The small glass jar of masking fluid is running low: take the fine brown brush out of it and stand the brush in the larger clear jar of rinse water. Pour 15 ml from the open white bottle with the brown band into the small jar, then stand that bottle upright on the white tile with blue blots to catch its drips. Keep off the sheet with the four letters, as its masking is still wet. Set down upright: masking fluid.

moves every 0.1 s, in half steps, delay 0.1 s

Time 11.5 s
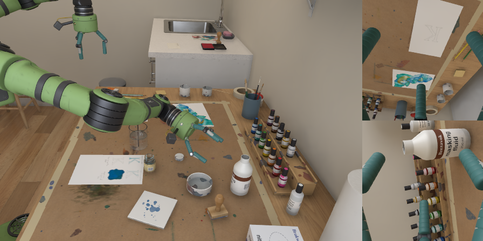C530 R532626424580531448448578466092e459580395 L416584512500600500426500567102e353538541

R529506471
hold
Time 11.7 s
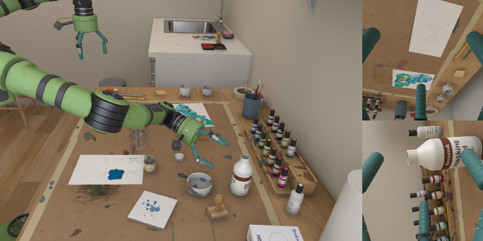C530 R536627420580525445451580465095e458582397 L416584512500600500426500567102e353538541

hold
hold
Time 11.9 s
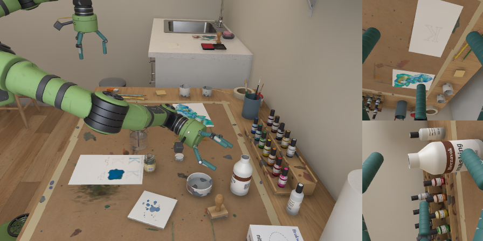C530 R537627419580524445452581465095e458583397 L416584512500600500426500567102e353538541

R500500500
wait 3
R510508494
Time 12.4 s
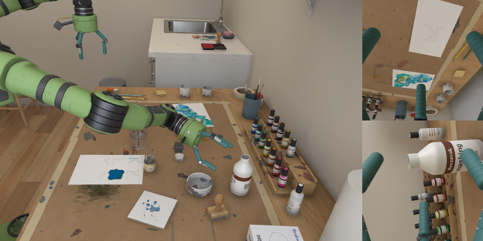C530 R537627419580524445452581465095e458582397 L416584512500600500426500567102e353538541

R522520485
R539538473
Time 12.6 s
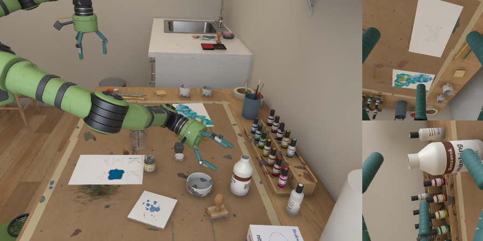C530 R538627419580524445452581465095e458583397 L416584512500600500426500567102e353538541

R551548466
R555552464
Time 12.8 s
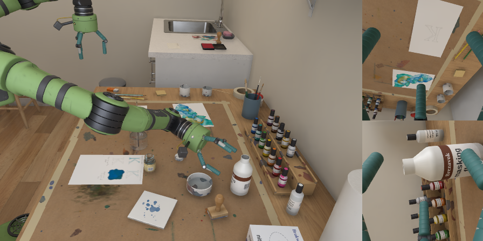C530 R541631416580524445452581465095e458584398 L416584512500600500426500567102e353538541

R551550466
R541544472
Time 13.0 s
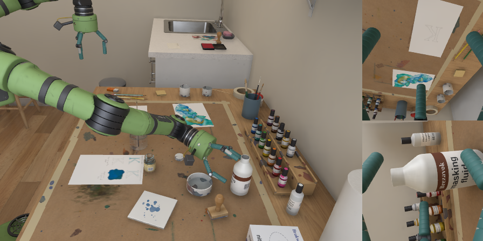C530 R546635413580524445452581465095e458586400 L416584512500600500426500567102e353538541

R530538479
R523532486
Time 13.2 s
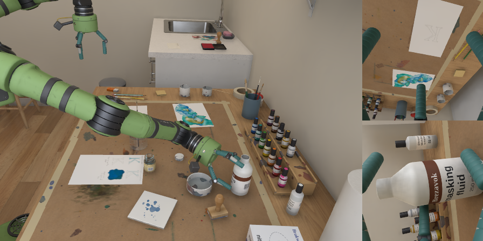C530 R550639411580524445452581465095e457589404 L416584512500600500426500567102e353538541

R518528491500498500485
R513522495
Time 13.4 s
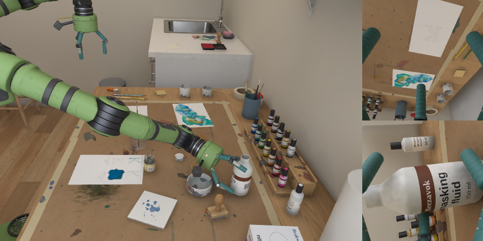C530 R552641410580524445452581465095e457591406 L416584512500600500426500567102e353538541

R508518499
hold
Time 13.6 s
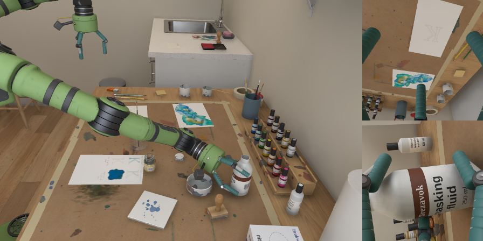C530 R553643409580524446452581465080e456592409 L416584512500600500426500567102e353538541

hold
hold
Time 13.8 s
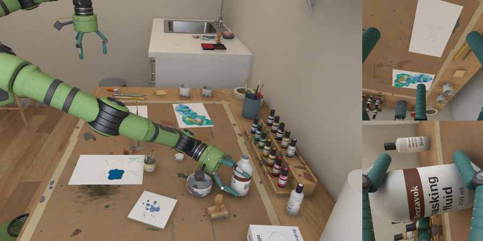C530 R553644409580524446452581465080e456593410 L416584512500600500426500567102e353538541

R501500502500500500493
hold
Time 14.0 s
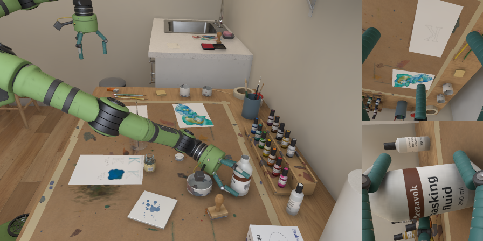C530 R553644409580524446452581465080e456593410 L416584512500600500426500567102e353538541

hold
hold
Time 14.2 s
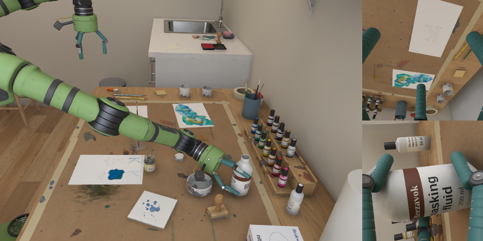C530 R553644409580524446452581465075e456593411 L416584512500600500426500567102e353538541

hold
hold
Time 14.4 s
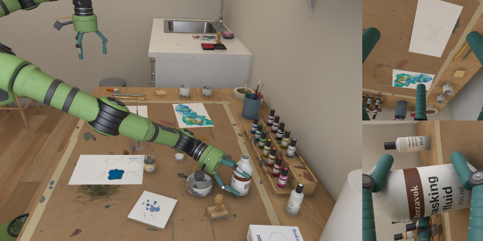C530 R553644409580524446452581465075e456593411 L416584512500600500426500567102e353538541

R498482501
R493464503498496501500e514466455
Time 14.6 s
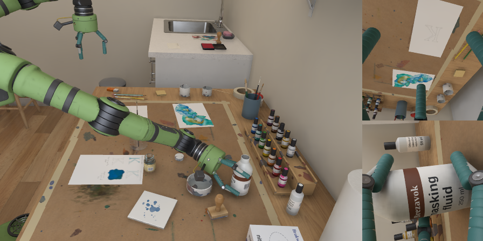C530 R553644409580524446452581465075e456593411 L416584512500600500426500567102e353538541

R474448506492486501500
R451448512485476500500
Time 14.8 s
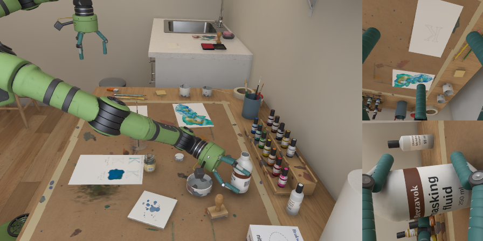C530 R553641410581524447453580464075e457591408 L416584512500600500426500567102e353538541

R431456518478466500500
R423466523474462500500
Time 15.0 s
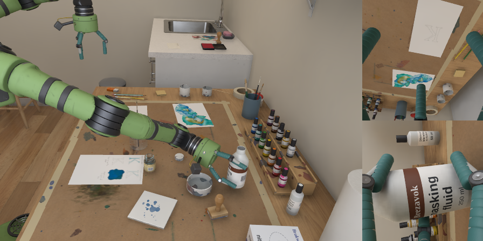C530 R548637411585522452456578457075e458587400 L416584512500600500426500567102e353538541

R419472525472460501500
R418476527472460501500
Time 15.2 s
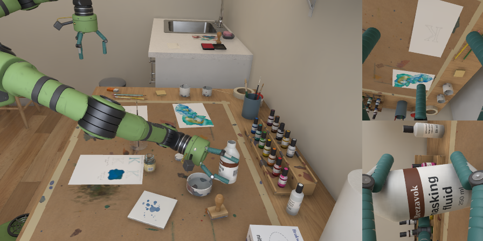C530 R542634413590519461461575446075e457583392 L416584512500600500426500567102e353538541

R416474528474458500500
R416476528474458500500
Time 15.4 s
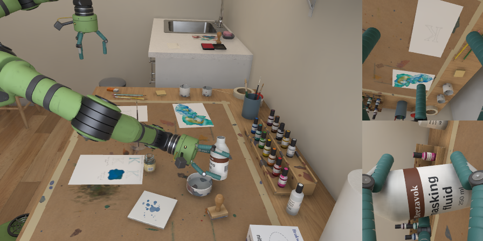C530 R535632416594516470468570436075e456580385 L416584512500600500426500567102e353538541

R419480525474458500500
R423484523474458500500
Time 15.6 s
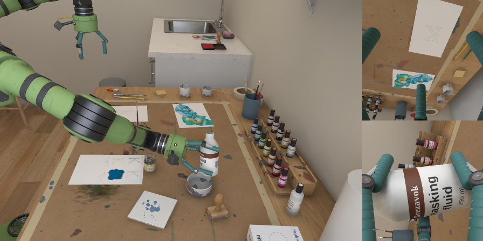C530 R527630418597515481476565428075e454577380 L416584512500600500426500567102e353538541

R427492522474458500500
R430500518472458501500
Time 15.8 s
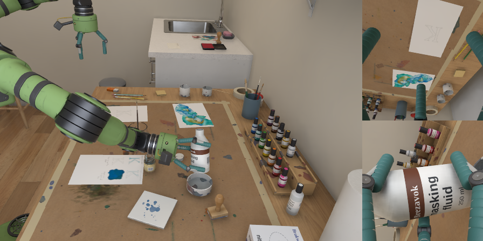C530 R521628420599514492485559421075e452574375 L416584512500600500426500567102e353538541

R433510517471458499500
R437518511473458498500
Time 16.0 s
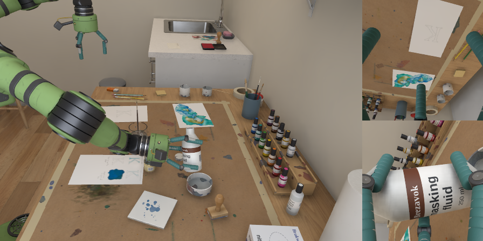C530 R515629421599514503495552415075e450572371 L416584512500600500426500567102e353538541

R442524511474458500500
R445526508475458502500
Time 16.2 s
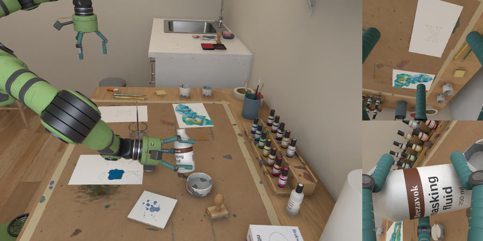C530 R510630422598514514506545411075e449570369 L416584512500600500426500567102e353538541

R454522508473458503500
R462518507472458501500
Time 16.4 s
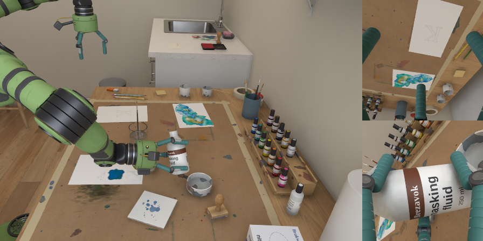C530 R505632423596516525517539409075e447569366 L416584512500600500426500567102e353538541

R471514508474458500500
R477510507474458500500
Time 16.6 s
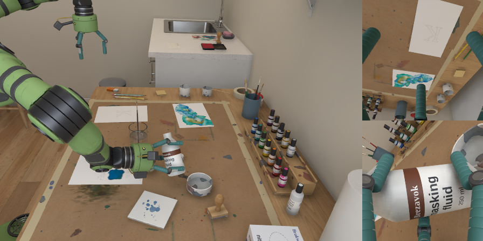C530 R502634424592519535528531409075e446566364 L416584512500600500426500567102e353538541

R483508507475460502500
R483508507473460503500
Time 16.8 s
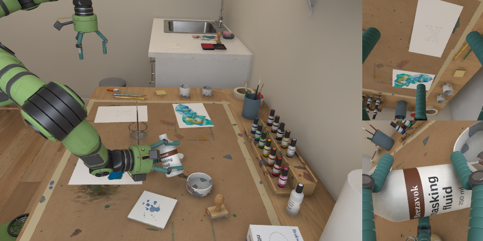C530 R500635425587522544539524411074e445564362 L416584512500600500426500567102e353538541

R483506507473458503500
R483508505472458501500
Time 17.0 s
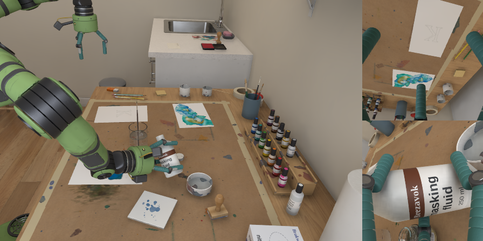C530 R499636425581526552549518415074e443561361 L416584512500600500426500567102e353538541

R484506504474458500500
R484508504473462498500
